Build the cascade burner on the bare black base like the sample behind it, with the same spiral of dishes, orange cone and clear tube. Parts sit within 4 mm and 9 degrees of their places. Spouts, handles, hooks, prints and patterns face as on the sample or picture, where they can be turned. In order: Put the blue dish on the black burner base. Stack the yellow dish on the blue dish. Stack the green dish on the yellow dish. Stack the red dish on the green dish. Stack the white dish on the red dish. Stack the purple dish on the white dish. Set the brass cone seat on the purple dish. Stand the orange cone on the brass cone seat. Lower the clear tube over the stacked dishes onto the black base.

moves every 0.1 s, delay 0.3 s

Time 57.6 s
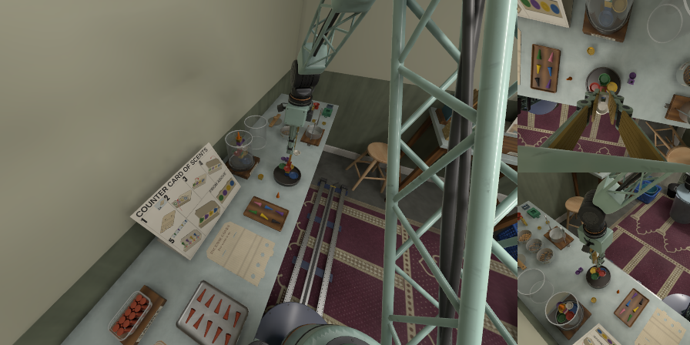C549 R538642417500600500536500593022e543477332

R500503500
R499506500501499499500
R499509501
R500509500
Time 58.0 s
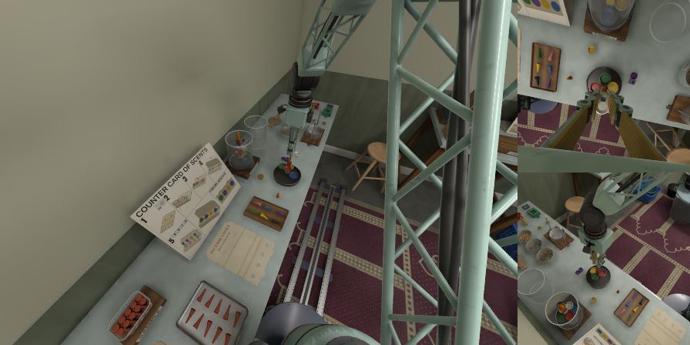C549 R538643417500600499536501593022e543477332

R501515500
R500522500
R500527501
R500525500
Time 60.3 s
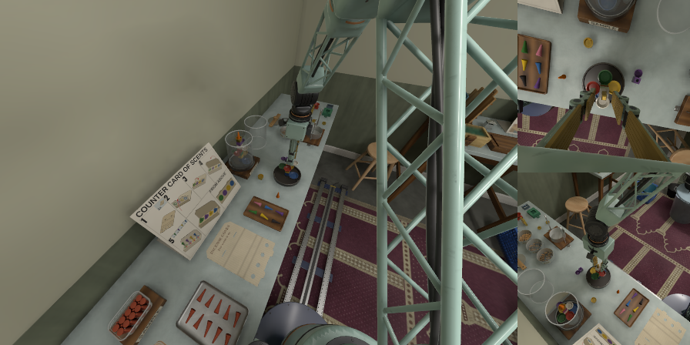C549 R543654416502600504538496593043e546479334

R507505516514500498500
R504505515512500501500
R503506515512500503500
R502508516513500507500
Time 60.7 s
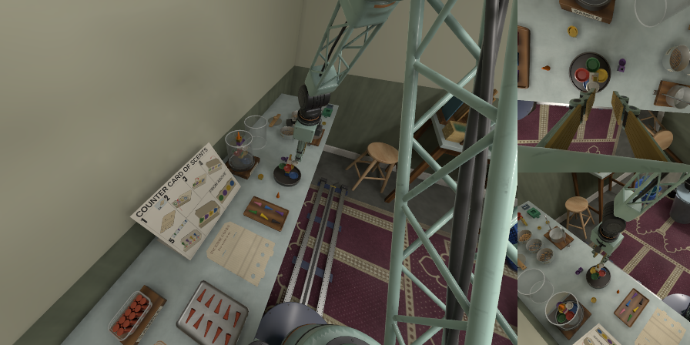C549 R551651420508597525539474588043e547475329

R501510518514500510500
R502509516511500511500
R500508511507499510500
R499506509505499510500
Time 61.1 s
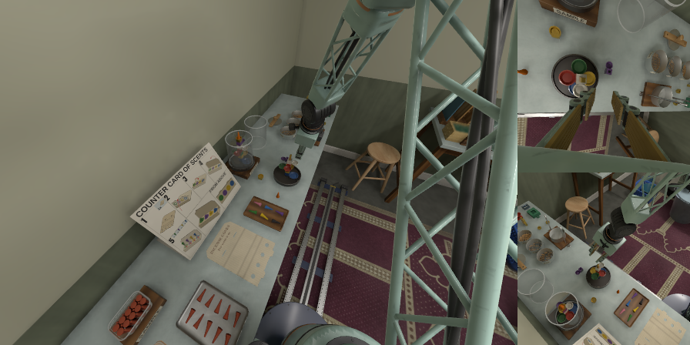C549 R552654427502591541542462583043e552477331

R500507509505500510500
R500509511505499513500
R499511513505499517500
R499512513503498520500
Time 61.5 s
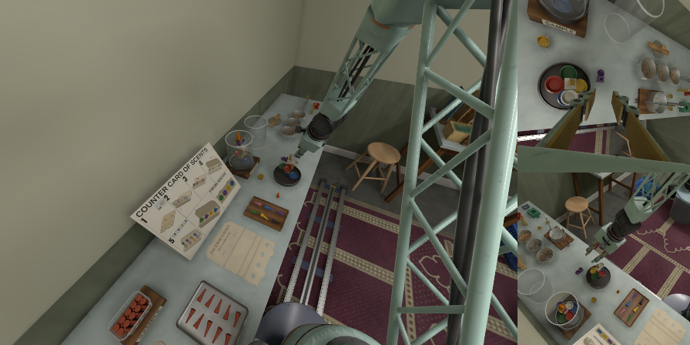C549 R552657432489586550547460579043e559480335

R498511513502497521500
R498511512501497521500
R498512512500496521500
R498512511499495520500
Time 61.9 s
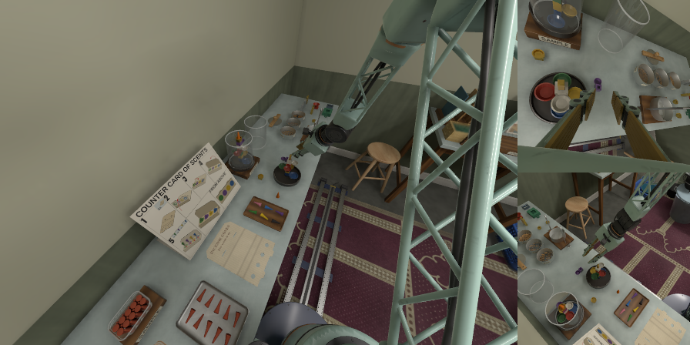C549 R552661437469579553554468578043e571489343

R499513511498494520500
R497514510498493518500
R496516509497493515500
R496516507498495510500
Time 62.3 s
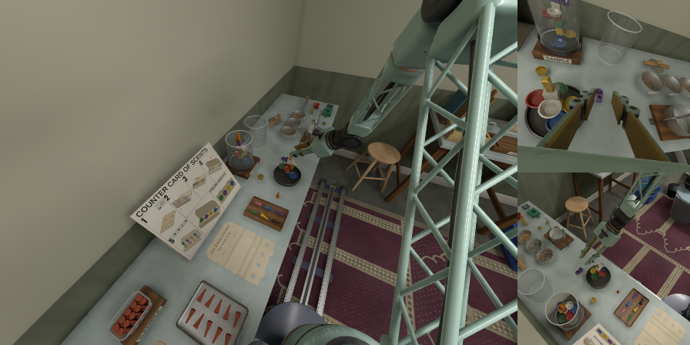C549 R550666441446568549556486581043e585504352

R496515506499497506500
R497509503
hold
hold
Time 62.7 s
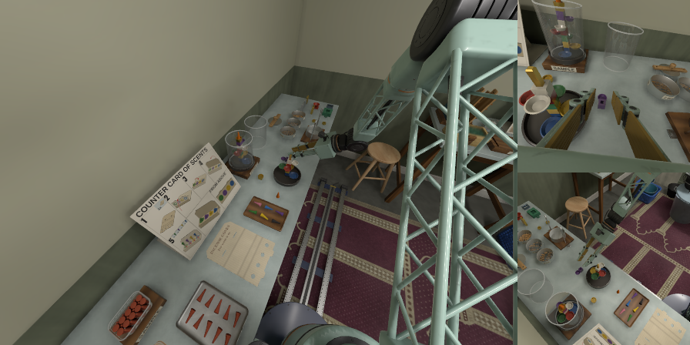C549 R549672444430559541550500586043e592518359

hold
R497508502
R494515503
R492524505
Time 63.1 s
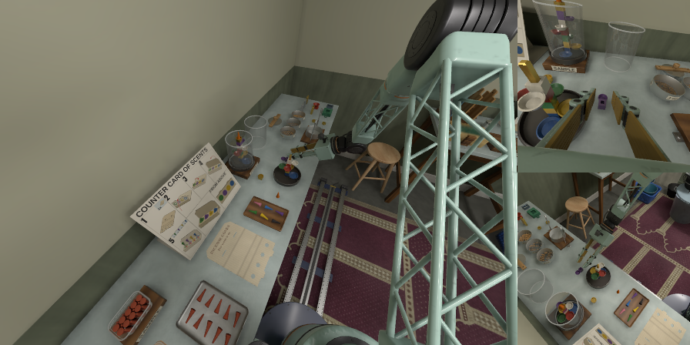C549 R548674445429558541550500587043e592519360

R491525505
R492523505
R494515504
R498507501
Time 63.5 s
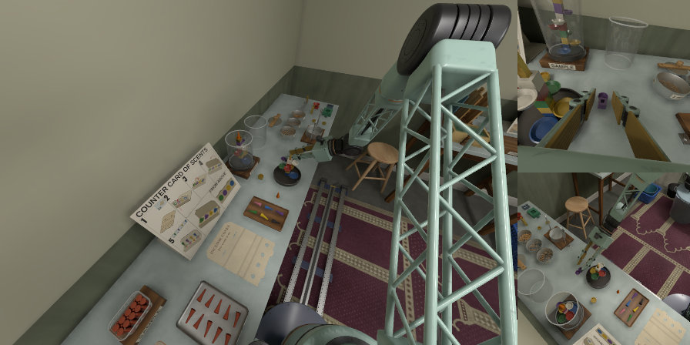C549 R546681446429558540550500587043e591527364

hold
hold
R501500500500500500469
hold
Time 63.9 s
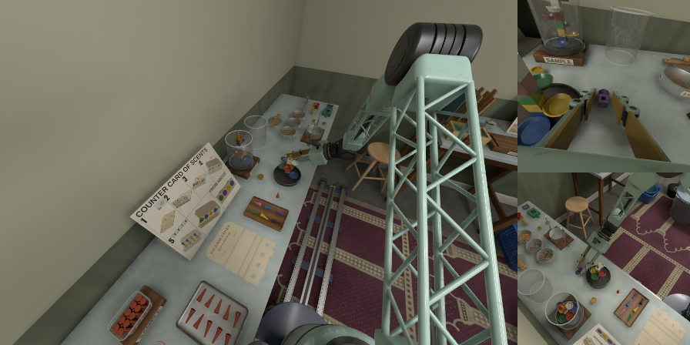C549 R544687448429558541550500587043e590530366

hold
hold
hold
hold
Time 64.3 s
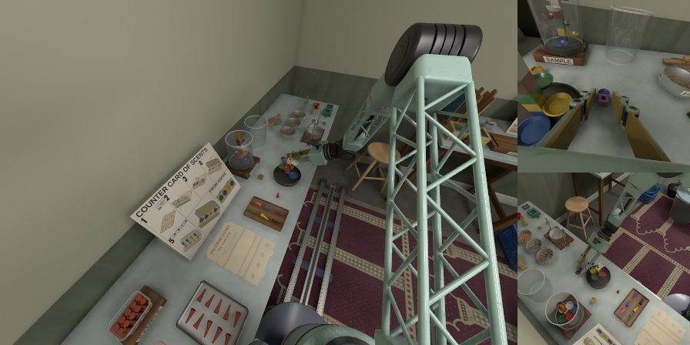C549 R544687447429558541550500587043e590530366

hold
hold
hold
hold
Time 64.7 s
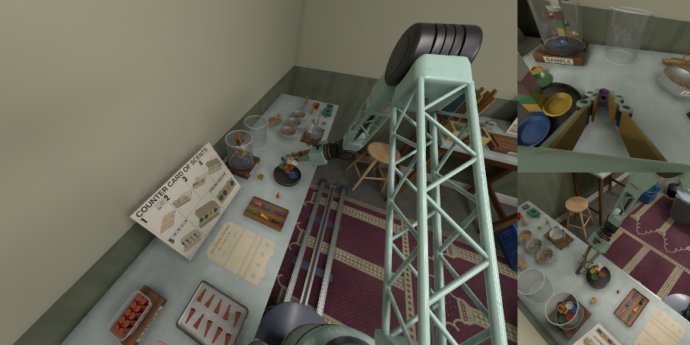C549 R544687447429558541550500587022e590530366

R500491500500501500500
R500481500500502500500
R499471498500507499500
R498468496500512499500
R498467494500517500500
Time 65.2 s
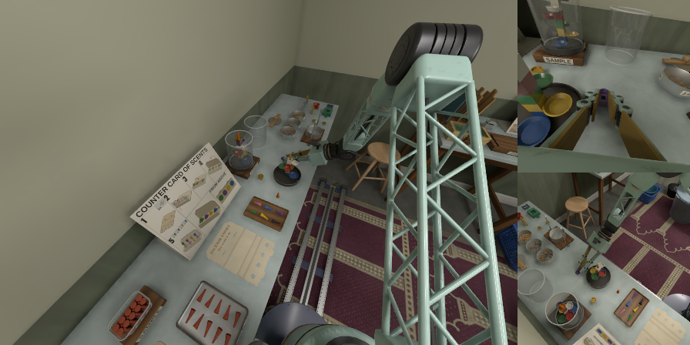C549 R544684447429557542551500586022e590527364

R499470494500519500500
R498473493500519500500
R498474492499519500500
R498474492499519500500
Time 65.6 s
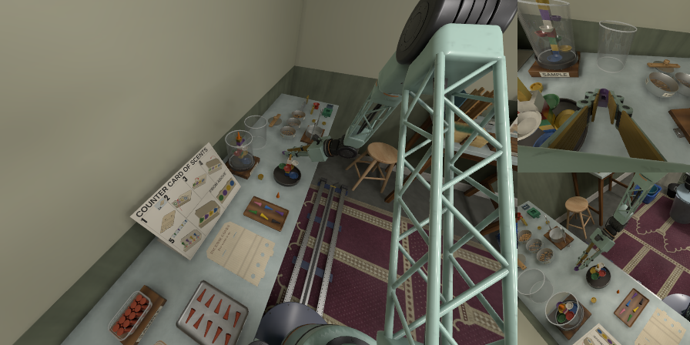C549 R544671446439558555567500574022e583510357

R498474492500519500500
R497475490500519500500
R497475489500520499500
R497476488500520499500
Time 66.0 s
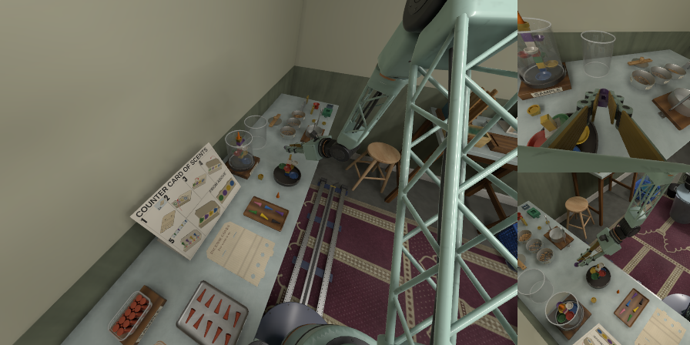C549 R543660442457558569585500553022e572497349

R497476487500520499500
R496476487500520499500
R496477485500520499500
R496479483500521499500
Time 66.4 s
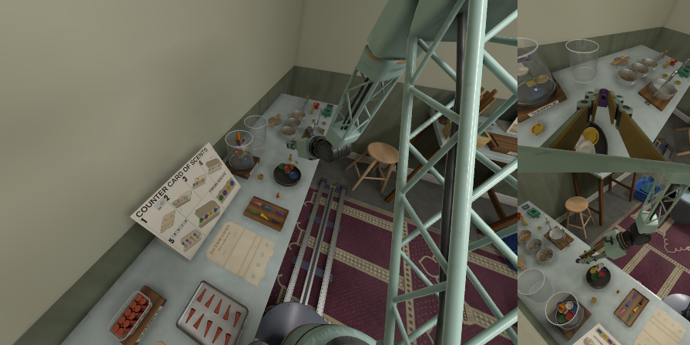C549 R542649437478557579596500527022e557485340

R495481481500521499500
R494485479500521499500
R493490477500521499500
R493498475500519499500
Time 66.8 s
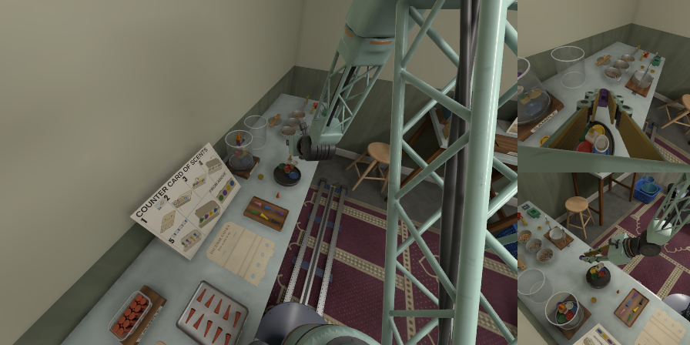C549 R541640430500558582600501499022e541476330

R493506474500517499500
R495512481500511499500
R496515492500505499500
R498510499
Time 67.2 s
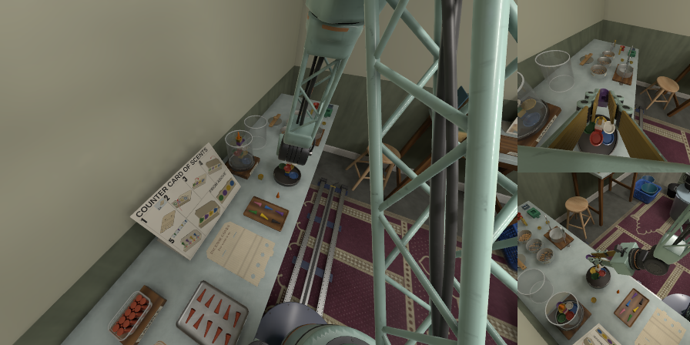C549 R539637419522558578596501472022e525474325

hold
R500500500
hold
hold
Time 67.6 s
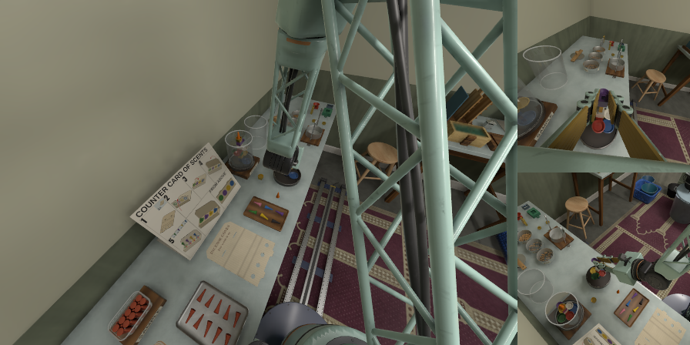C549 R538642415529558577594500465022e520477328

hold
R499502501
R499505501
R500507501501500500500
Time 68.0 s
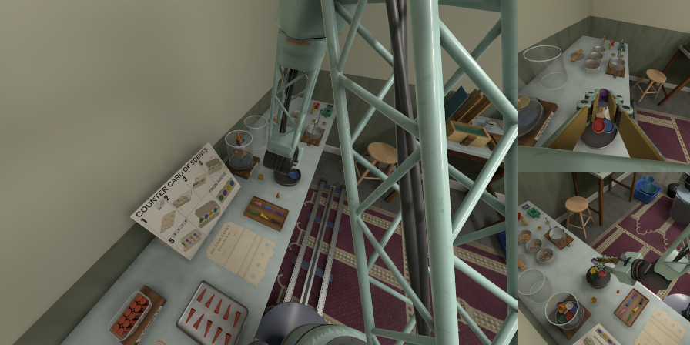C549 R538642415528558577594500465022e520477328

R500507500
R500509500
R500512500
R500515501
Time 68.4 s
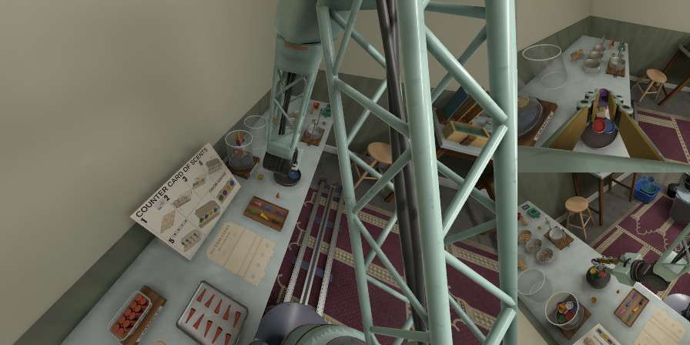C549 R538644415528557577594500465022e519479330

R500515500
R500513500
R500509500
R500503500
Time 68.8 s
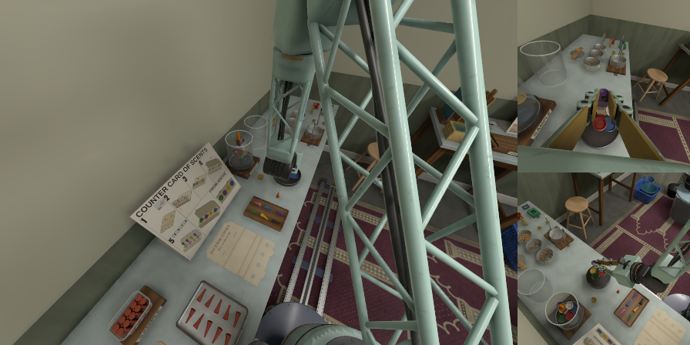C549 R538650415528557577594500465022e518484335

hold
hold
hold
R500500500500500500521
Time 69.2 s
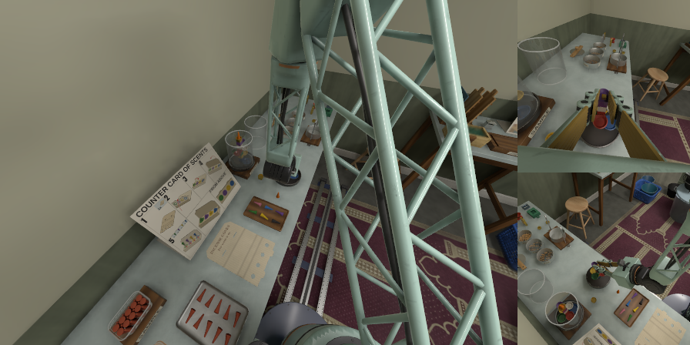C549 R538652415528557577594500465022e517486337

hold
hold
hold
hold
hold
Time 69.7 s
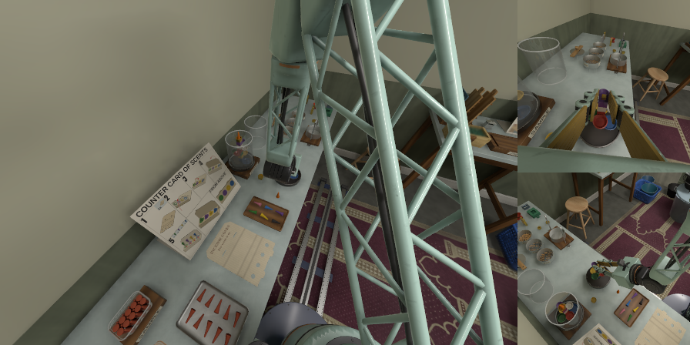C549 R538652415528557577594500465039e518486337

R499498497
R496494490
R490491482500500500511
R482489474500498500500
R473496476500494500500
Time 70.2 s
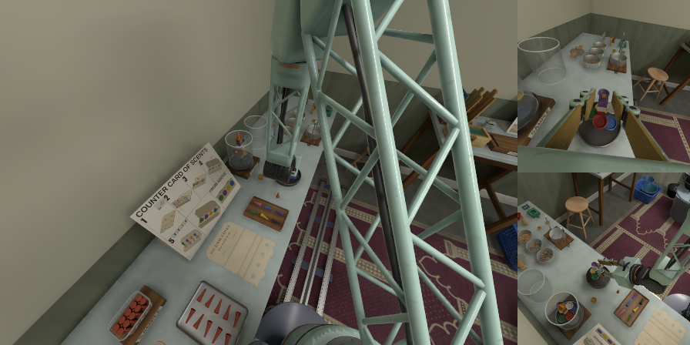C549 R537651414528557577594500465043e517485335

R466509483499488500500
R461522493498483500500
R461526497499482500500
R462528499499481500500
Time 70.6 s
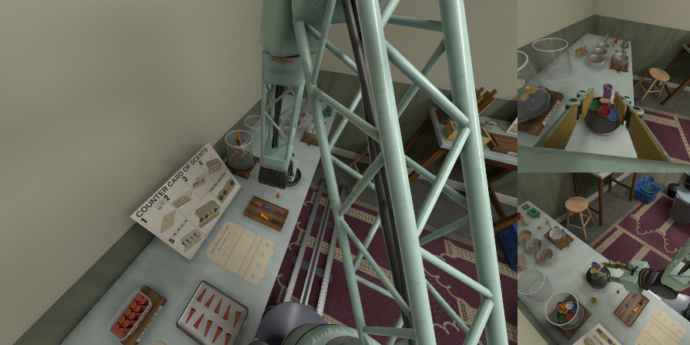C549 R528648405523557579596501471054e511483332

R463530501499481501500
R467530503499482501500
R471529504499484501500
R480526506499488501500
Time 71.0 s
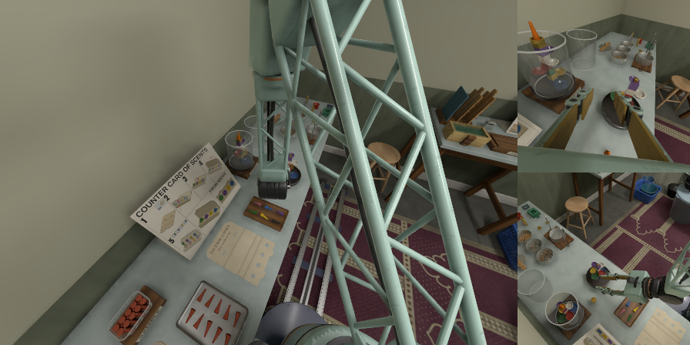C549 R512659403505558581600499495054e507494340

R489520506499493502500
R495513504
hold
R500501500
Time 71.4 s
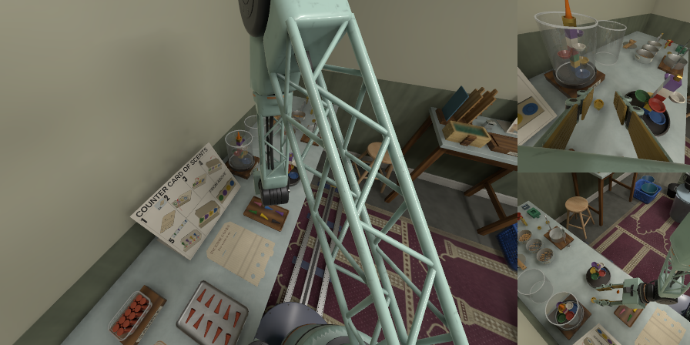C549 R502671405490559580599499513054e507504349

hold
hold
R500508503
R499516507
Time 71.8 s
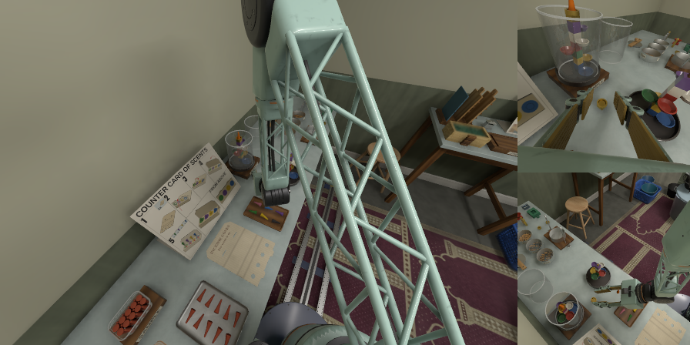C549 R501673406488559580599500515054e507505350

R498524510
R498525510
R499522508
R499516507
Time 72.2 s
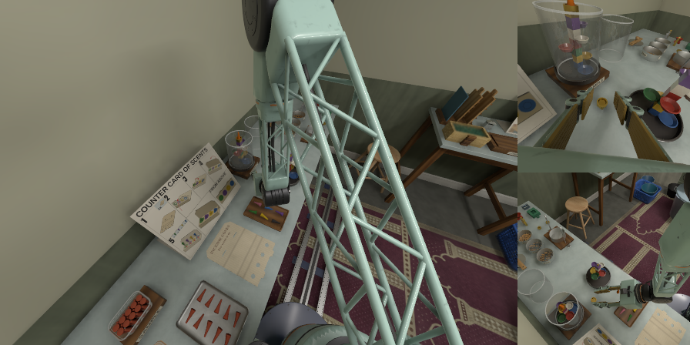C549 R501677408488559579599500515054e507511354

R500507503
hold
hold
R500500500500500500468
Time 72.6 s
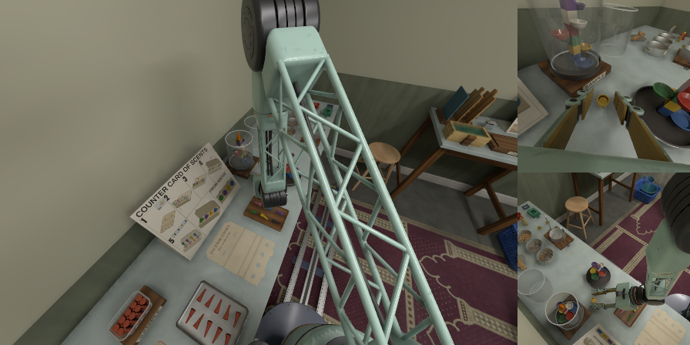C549 R500686411488559580599500515054e506519358

hold
hold
hold
hold
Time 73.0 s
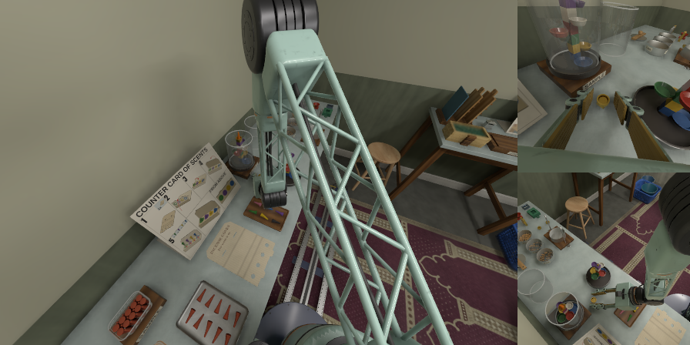C549 R500686411488559580599500515053e506519358

hold
hold
hold
hold
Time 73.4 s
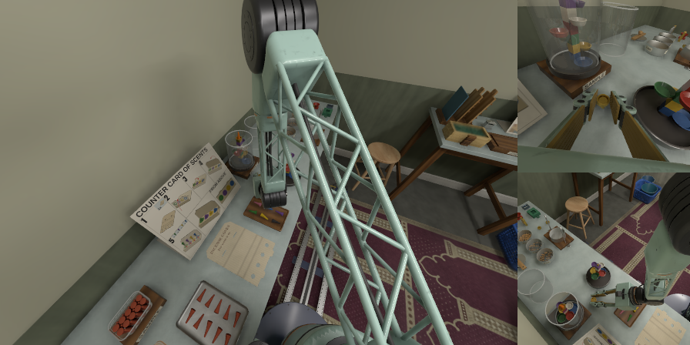C549 R500686411488559580599500515032e506519358

hold
R500493500
R501484500
R503471500499499500500
R507461500
R513455501
R518453502500498500500
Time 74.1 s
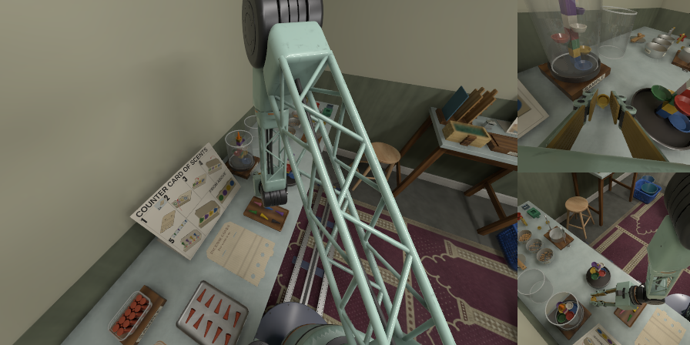C549 R501679411487559580599500515031e508512355

R524455503
R529457503500498500500
R533461504501498500500
R536463504501498501500
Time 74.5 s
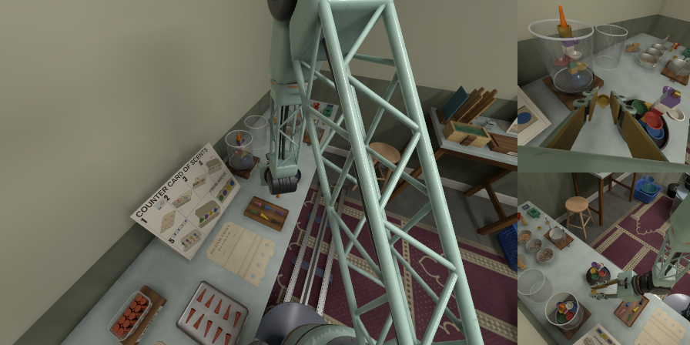C549 R508660412486560579598500517031e520491343

R539466505
R541470505500499500500
R540479505500499500500
R536488504501499500500
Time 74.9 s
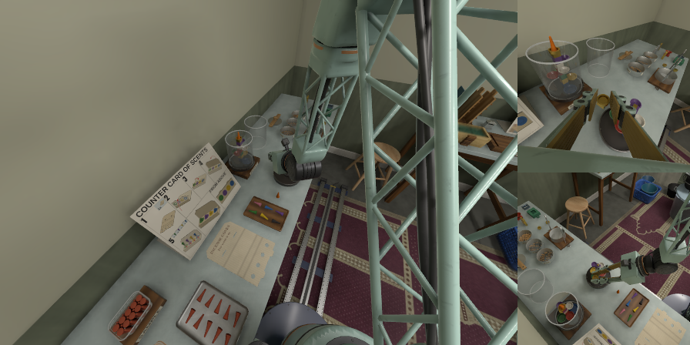C549 R523644414484560579598501520031e539477331

R524500503
R512507502
R504507501
R501503500
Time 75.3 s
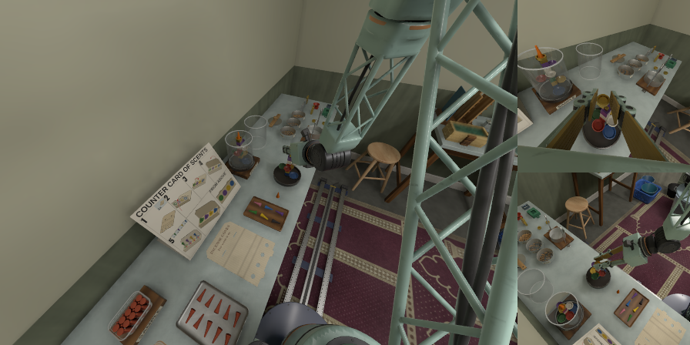C549 R537639415482559578597501522031e552473327

hold
hold
R500501501499501500500
R500502501
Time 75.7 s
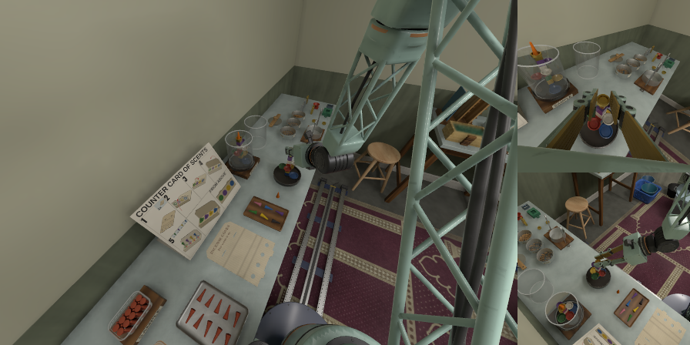C549 R539641415482559579598500522031e553474329

R500504500499501499500
R500505500499501499500
R500506500
R500506500
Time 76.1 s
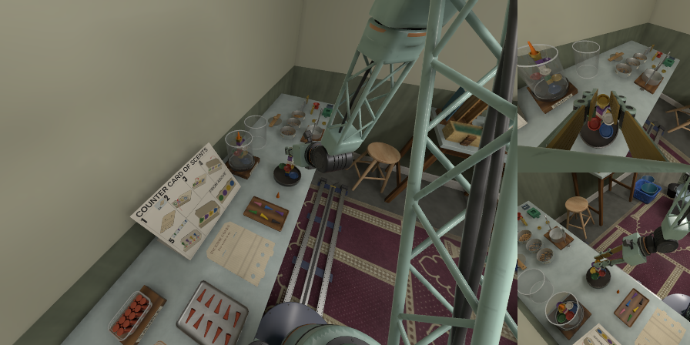C549 R539642416484560578598500520031e552475329

R500506499
R500506500
R500504501
R500501500
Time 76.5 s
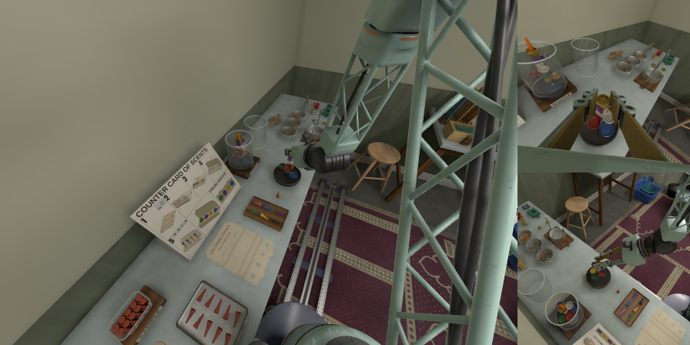C549 R539644415484561578598500520031e552476331

hold
hold
hold
R500500500500500500522
hold
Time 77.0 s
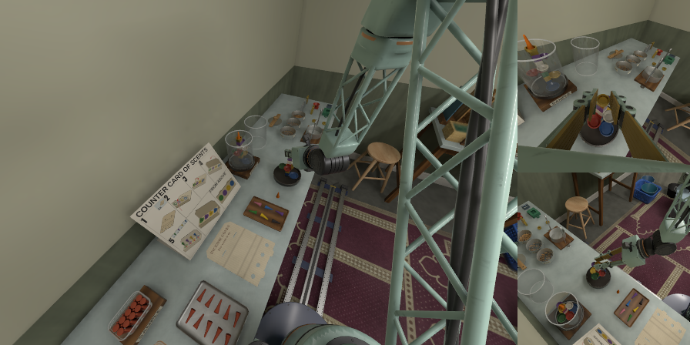C549 R539645415484560578598500520031e552477332

hold
hold
hold
hold
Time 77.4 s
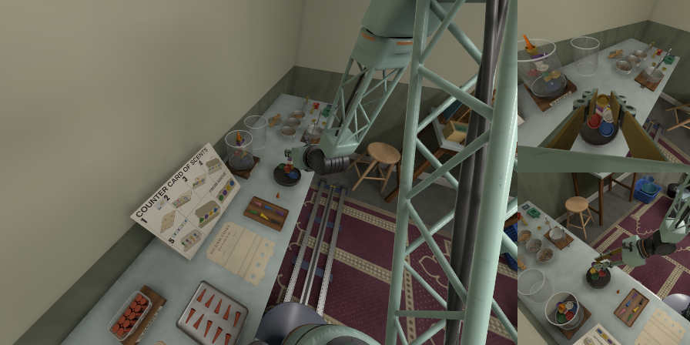C549 R539645415484560578598500520043e552477332

R500499499
R501495492499500500500
R503491483498499500484
R503490470497497499500
R501495461495493499500
